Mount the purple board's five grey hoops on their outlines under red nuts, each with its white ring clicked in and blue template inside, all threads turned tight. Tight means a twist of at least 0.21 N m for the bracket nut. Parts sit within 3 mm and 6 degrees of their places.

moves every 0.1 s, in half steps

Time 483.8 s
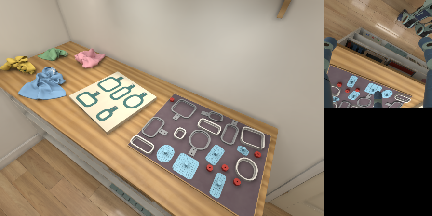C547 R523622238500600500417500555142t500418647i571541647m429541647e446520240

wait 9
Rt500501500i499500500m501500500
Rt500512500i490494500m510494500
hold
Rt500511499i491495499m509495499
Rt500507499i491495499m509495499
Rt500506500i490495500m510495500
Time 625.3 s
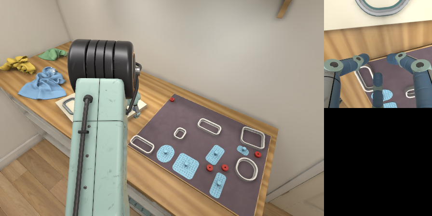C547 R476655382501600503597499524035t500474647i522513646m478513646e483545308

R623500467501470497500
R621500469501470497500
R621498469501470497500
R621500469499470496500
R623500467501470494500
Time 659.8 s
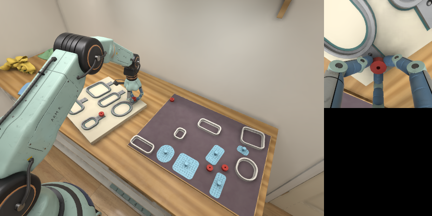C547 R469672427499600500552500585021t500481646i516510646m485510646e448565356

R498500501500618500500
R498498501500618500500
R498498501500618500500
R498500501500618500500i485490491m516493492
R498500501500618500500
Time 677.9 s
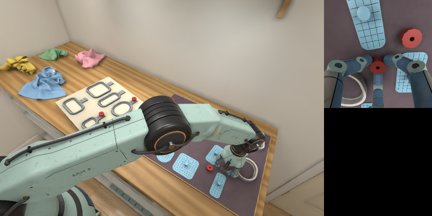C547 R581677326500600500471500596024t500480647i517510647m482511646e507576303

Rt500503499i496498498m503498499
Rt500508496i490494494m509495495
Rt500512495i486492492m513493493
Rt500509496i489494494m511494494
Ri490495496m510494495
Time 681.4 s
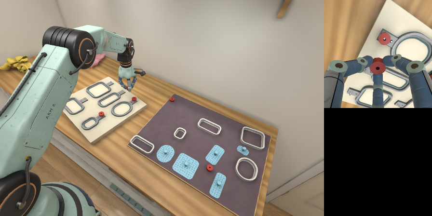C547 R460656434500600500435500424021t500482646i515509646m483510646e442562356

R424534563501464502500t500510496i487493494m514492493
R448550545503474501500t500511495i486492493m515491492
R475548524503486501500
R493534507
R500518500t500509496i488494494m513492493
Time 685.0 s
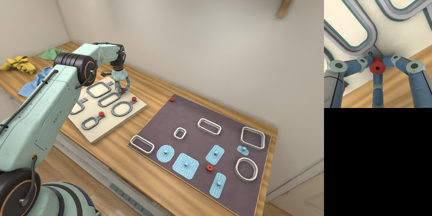C547 R448671446499600500545500590021t500482646i515508646m483510646e436584364

R501500502500616500500
R501500502498616501500
R501502502498616501500
R501502502500614500500
R501500502500616500500
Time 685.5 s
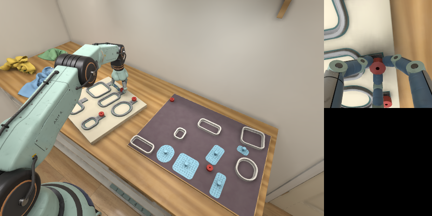C547 R448671446499600500600501501021t500482646i515509646m483510646e436585364

R501502502500616500500
R500502500500614500500
R502500499500614500500
R502502499500616500500
R500502500497616499500
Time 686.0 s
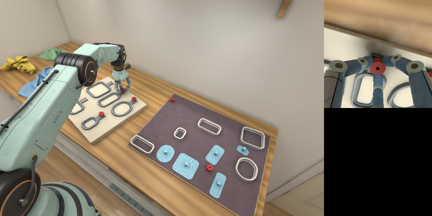C547 R448671446499600501547501412021t500482646i515509646m483510646e436584364

R500500500498608501500
R500502500500568500500
hold
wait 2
R500500500500500500500t500505498i492497497m508495496
Rt500499500i499500500m501500500
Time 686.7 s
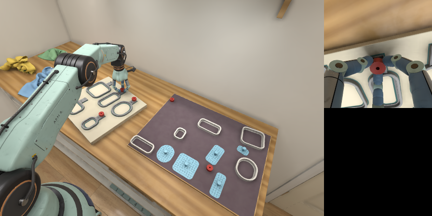C547 R449671446499600500508500400023t500481646i516509646m482511646e437584364

Rt500498500i502501500m498501500
Rt500496500i503502500m497502500
Ri503502500m497502500
hold
Rt500498500i503502500m499500500
Rt500498500m499500500
R500500500500476500500i502501500
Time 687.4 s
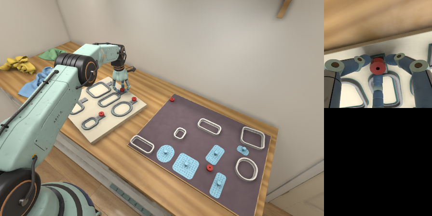C547 R449671446499600500508500400031t500476646i520512646m479512646e437584364

R500500500500432500500
R500500500500402500500t500499501
R500500500500392500500
R500500500502390499500i501500500
R500500500503392501500
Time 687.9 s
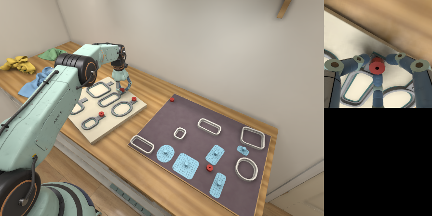C547 R449671446500600500581500441034t500475647i521512646m478512646e436584364

R500500500500390500500
R500500500500390500500
R498500501500390500500
R500498500500392500500
R499500498500392500500
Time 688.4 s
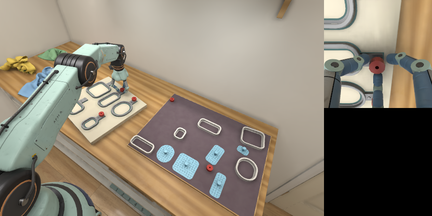C547 R448671446500600500592500540034t500475647i522512646m478512646e436584364

R500500500500392500500
R500500500500390500500
R500500500500390500500
R500500500501390502500
R500498500501390502500
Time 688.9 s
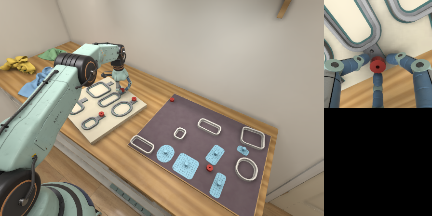C547 R448671446499600500512500599034t500475647i522512646m478512646e436584364

R500498500500390500500
R500500500500390500500
R500500500502392499500
R500500500502392499500
R499500498500390500500
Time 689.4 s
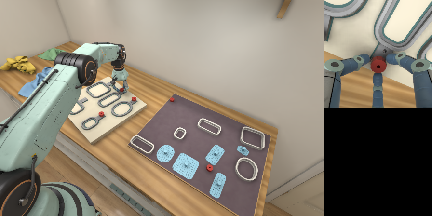C547 R448670446499600501421499561034t500475647i522512646m478512646e436583364

R499500498500390500500
R500498500500392500500
R498498501502392499500
R498500501502390499500
R500500500500390500500
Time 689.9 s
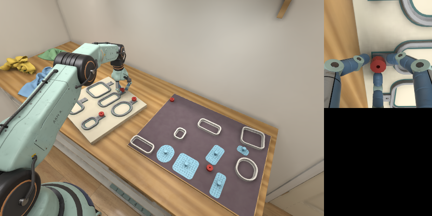C547 R448670446500600500407500462034t500475647i522512646m478512646e436583364

R500500500500390500500t500506500i496498501m503498501
R500500500500390500500
R500500500500416500500t500506500i496498500m504498500
R500500500500460500500i494497500m505497500
R500500500500516500500t500500499i494497500m505497500
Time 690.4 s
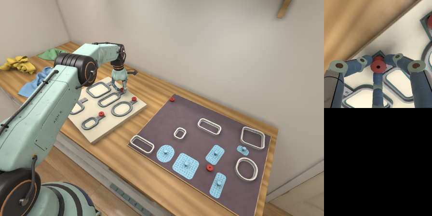C547 R448670446500600500463500407025t500480647i518510647m482510647e436584364

R500500500500574500500t500502499i499499499m501500499
R500502500500608500500t500507497i493497496m507496496
R500502500500616500500t500513495i487494492m512492493
R500500500500618500500t500515494i482492490m516489491
R498498501500618500500t500513494
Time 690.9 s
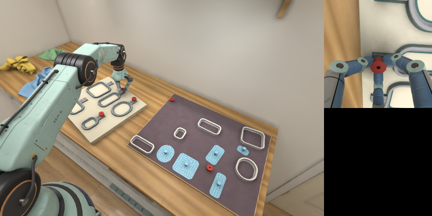C547 R448671446499600500403500474021t500482646i517508646m484510646e436583364

R498498501500618500500i482493491
R498498501500616500500i482494491m514489491
R498498501498618501500
R498498501498618501500
R498498501500618500500
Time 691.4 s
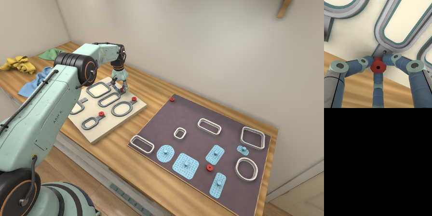C547 R448671446499600500435500576021t500482646i517508646m484510646e436584364

R499498503500618500500
R499498503500616500500
R499498503500616500500
R501498502500618500500
R501498502500618500500i482495491m515489491
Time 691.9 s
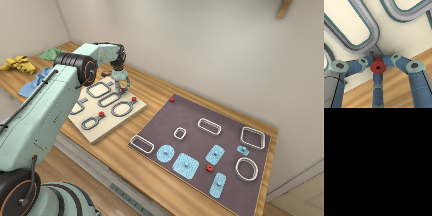C547 R448671446500600500540500592021t500482646i516508646m484510646e436584364

R501498502500618500500
R501498502500618500500
R503500501500616500500
R503500501500618500500
R502498499500618500500
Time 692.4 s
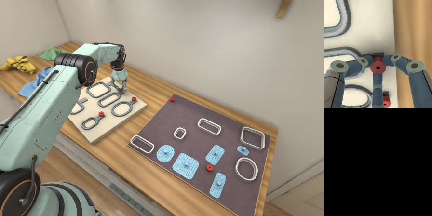C547 R448671446499600500600501505021t500482646i516508646m483509646e436584364

R502498499500618500500
R502500499499616498500
R502500499499618498500
R499498498500618500500
R499498498500618500500
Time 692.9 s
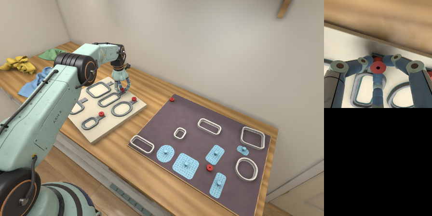C547 R448671446500600501548501412021t500482646i516509646m483509646e436583364

R499500498498592501500
R499498498498544501500
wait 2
Rt500510496i487496494m512491494
Rt500503498i495499498m504497498
Rt500499500i501501500m499501500
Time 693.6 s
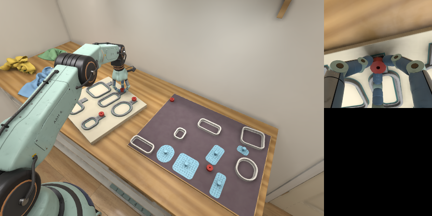C547 R448671446499600500507500400022t500481646i517509646m482509646e436584364

Rt500497500i503502500m497502500
Rt500495500i504503500m496502500
Rt500494500i504503500m495503500
Rm498502500
Rt500498500m499501500
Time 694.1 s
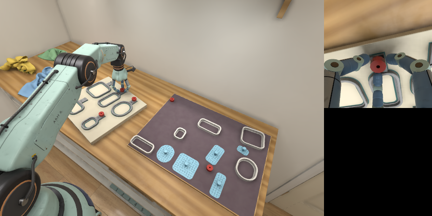C547 R448671446499600500508500400034t500474647i522512646m478513646e436584364

R500502500500492500500
R500502500502454499500
R500500500502414499500
R500498500500394500500
R500500500500390500500
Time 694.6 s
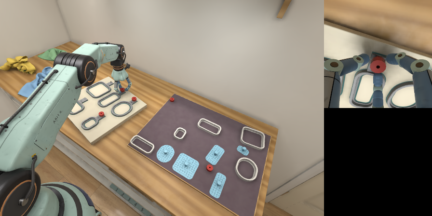C547 R448671446500600500567500426035t500474647i522512647m478513646e436583364

R500500500500390500500
R500500500500392500500
R500500500501390502500
R500500500501390502500
R501500502500392500500
